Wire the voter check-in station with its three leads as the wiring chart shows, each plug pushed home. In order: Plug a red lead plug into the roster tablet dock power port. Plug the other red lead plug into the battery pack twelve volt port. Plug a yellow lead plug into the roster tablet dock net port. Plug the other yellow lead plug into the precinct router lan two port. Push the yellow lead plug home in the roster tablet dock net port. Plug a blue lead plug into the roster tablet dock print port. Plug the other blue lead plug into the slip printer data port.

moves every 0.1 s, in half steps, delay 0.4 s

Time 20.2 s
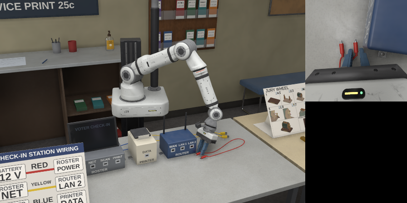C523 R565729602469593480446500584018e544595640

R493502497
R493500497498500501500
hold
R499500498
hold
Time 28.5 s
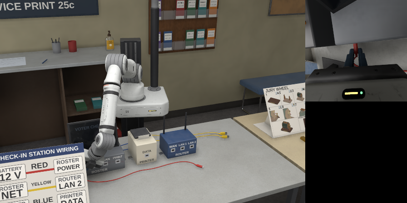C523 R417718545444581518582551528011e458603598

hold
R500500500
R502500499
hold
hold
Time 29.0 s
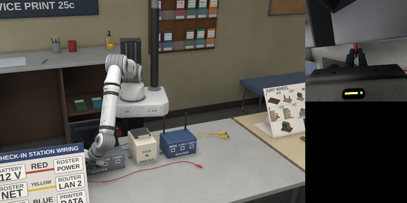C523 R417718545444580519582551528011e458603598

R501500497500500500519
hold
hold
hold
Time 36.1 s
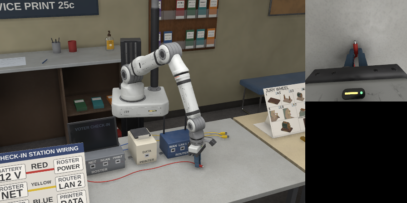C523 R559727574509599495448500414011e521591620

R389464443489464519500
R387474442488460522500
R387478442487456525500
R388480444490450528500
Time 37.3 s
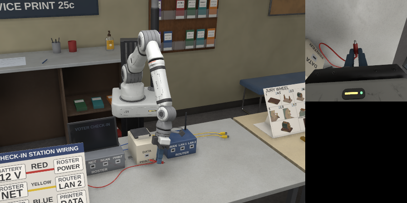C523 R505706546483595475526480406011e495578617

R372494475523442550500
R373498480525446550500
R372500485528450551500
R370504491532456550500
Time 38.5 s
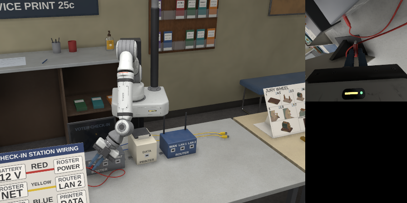C523 R430703532435571474575566490011e469588605

R441530497511496510500
R468526499
R484520501
R491510501
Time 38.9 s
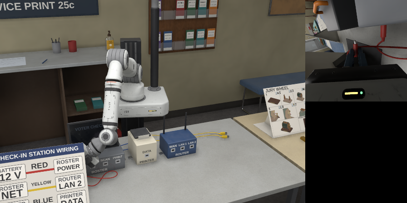C523 R402707531422559481557580518011e456601599

hold
R501500502
hold
hold
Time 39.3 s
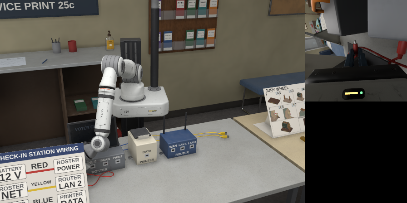C523 R396712531421558482554581520011e453605598

hold
R486508497
R475514495
R467518493502500499500
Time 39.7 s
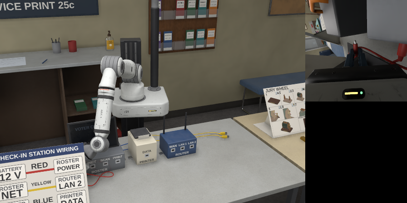C523 R396712531421558481555581520011e453605598

R471516492
R473516496
R476512496500498500500
R479510497
R483508499
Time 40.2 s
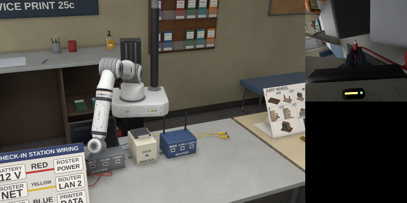C523 R391715530421558482555581521011e450609597

R487508499
R490504499
hold
hold
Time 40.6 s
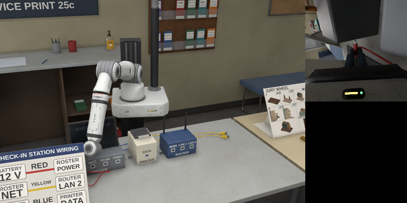C523 R387718529421559482555581521011e447611597

hold
hold
R501500502
R500498504
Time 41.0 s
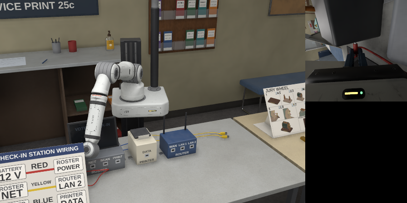C523 R385719529421558481555581521011e446612597

R498498508
R497498509
R495500510
R497500509
R494502513
R494502516
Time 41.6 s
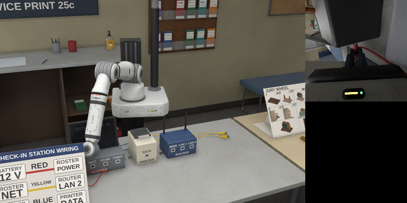C523 R385719530421558481555581521011e446612597

R493502519
R491502520
R491502523
R489502524
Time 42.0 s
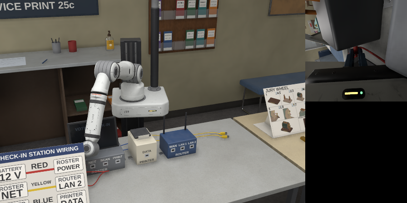C523 R385718531421558481555581521011e445610598

R492502517
R498500501500502500500
hold
hold
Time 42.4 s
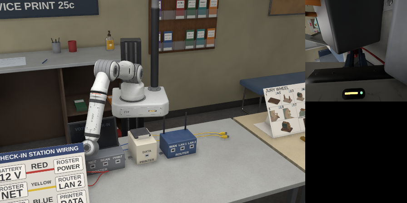C523 R384718532421558480555581522011e445609598

hold
hold
hold
R499502503503502501500
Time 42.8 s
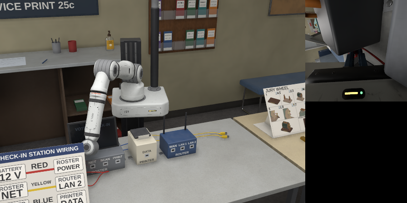C523 R384718532422559480555581521011e445610598

R498502501
hold
R499502498
hold
hold
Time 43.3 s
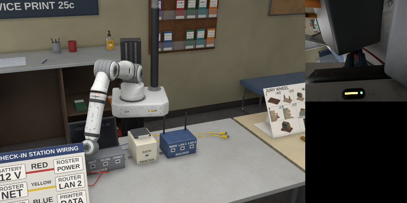C523 R384718532421558480555581521011e445610598

R499502498499500498519
hold
hold
hold
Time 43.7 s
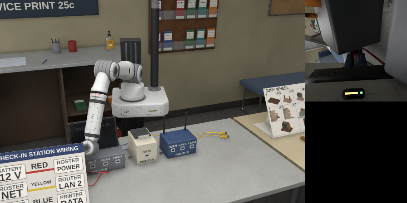C523 R384718532421558482555581521011e445610598

R503498501
R510494501
R517486501
R533472500
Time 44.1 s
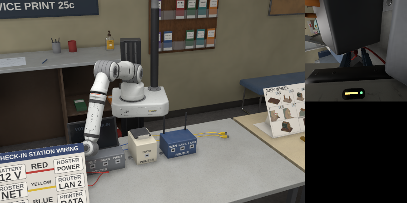C523 R384719532421559481555581521030e445610598

R552458502
R578448510500502496500
R594446520500506493500
R607452529501508490500
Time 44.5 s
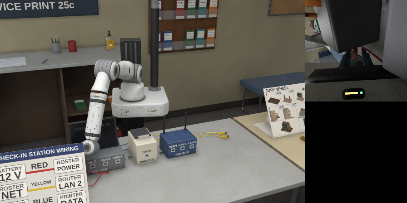C523 R386717532421559481555581521030e447608598

R611460536501508487500
R614466541503506486500
R614468543505506485500
R613472546505506485500
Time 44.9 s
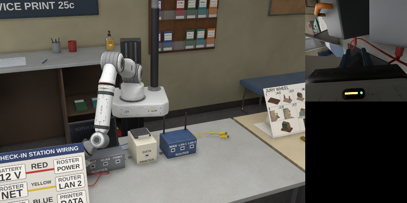C523 R402707535423561483558579520030e458596602

R613476546504504483500
R612478549503502486500
R613478551505502485500
R615480552505502485500
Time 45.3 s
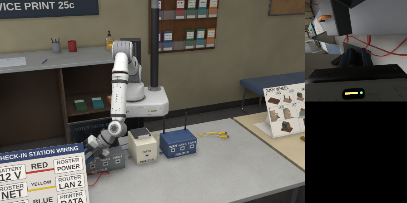C523 R425700543428568487566573519030e469585608

R615482552505500485500
R613484553505498485500
R611484554505498485500
R612486556504496483500
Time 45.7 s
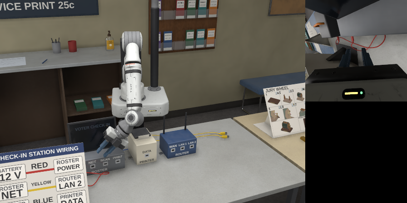C523 R444696552434574489572567519030e478578613

R613488558504496483500
R613488558505494485500
R613488558505492485500
R612490559506490484500
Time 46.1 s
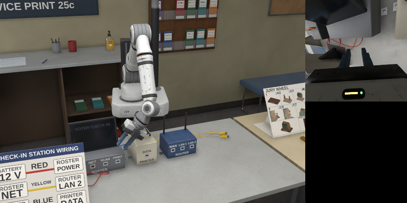C523 R469692564442581491578558522030e489569624

R611490562505490482500
R611494562505488482500
R611494562504488483500
R612494563504486483500
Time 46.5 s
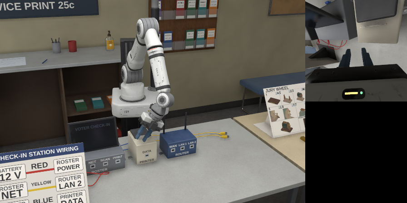C523 R488690575450586490582551526030e496565631

R610494564505484485500
R609496566506482484500
R610498567505480482500
R610498567504478483500
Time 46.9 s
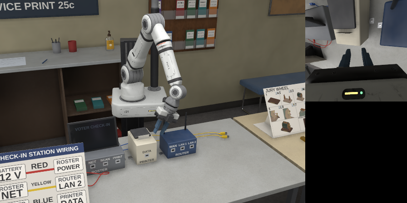C523 R513688589462592489585540535030e504560643

R608498568505476485500
R608500571505474485500
R606502572503470486500
R606504572503468486500
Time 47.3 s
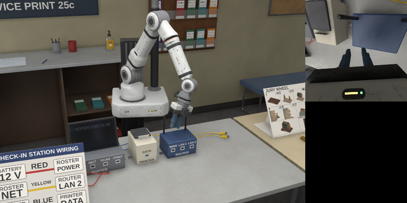C523 R532687600472595488584531545030e508559649

R606506572503466486500
R606510572501464487500
R603514574500462488500
R604520576501460490500
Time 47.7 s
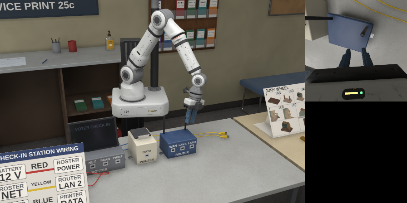C523 R555687616484598485575522563030e516559659

R601528573499458491500
R599540569497458492500
R596552564496458491500
R585572550496464493500
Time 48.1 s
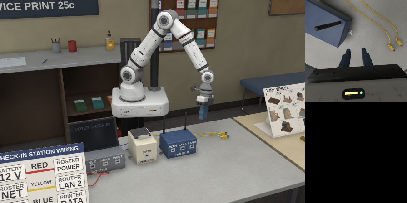C523 R575689631496599483559516579030e524561666

R569588534497470495500
R546590513498482497500
R525578498499490498500
R509554492
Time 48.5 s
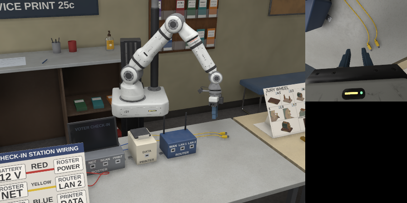C523 R594698644506598482535515593030e537570671

R503534493
R502516496
hold
hold
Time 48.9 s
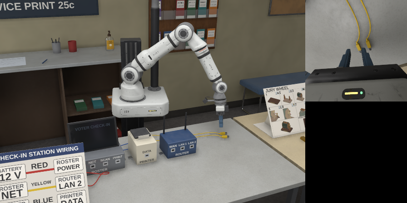C523 R602713647509598481524516596030e545579671

hold
R497502502500512500488
R496504505503524501500
R494508506503530501500
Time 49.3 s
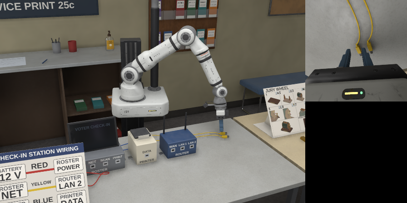C523 R603717646509598481524516596030e548582670

R494512506504528502500
R495518503504526502500
R498522501503522501500
R498528497500514500500
